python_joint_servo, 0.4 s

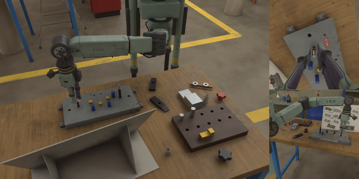R joints 7 112 90 74 69 96 14, 634 -423 92, 0 0 -100, -99 11 0, 17. Torso joints 559. Base. Camera 1359 -198 731, -76 3 -65, 6 100 -2
arm.servo_j([0.120, 1.948, 1.573, 1.299, 1.203, 1.673, 0.247])
arm.gripper.move(0.017)
torso.move(0.559)
base.move(0.000, 0.000, 0.000)

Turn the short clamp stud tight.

arm.servo_j([0.118, 1.988, 1.626, 1.291, 1.155, 1.636, -0.715])
torso.move(0.558)
